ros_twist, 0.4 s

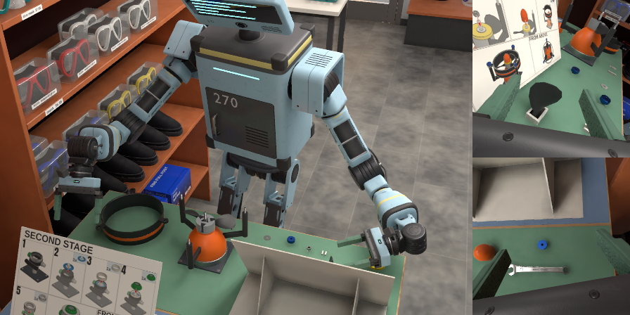R 671 -217 195, 55 22 -81, 38 -93 0, 110. L 319 494 93, 55 -80 -23, -80 -59 12, 76. Base. Camera 1529 845 1259, -71 -43 -56, -51 86 -1

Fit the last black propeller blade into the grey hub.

right_twist: {linear: {x: 0.000, y: 0.000, z: 0.000}, angular: {x: 0.00, y: 0.00, z: 0.00}}
right_gripper: {position: 0.110}
left_twist: {linear: {x: 0.022, y: -0.032, z: -0.061}, angular: {x: -0.03, y: 0.03, z: -0.03}}
left_gripper: {position: 0.076}
cmd_vel: {linear: {x: 0.000, y: 0.000}, angular: {z: 0.000}}
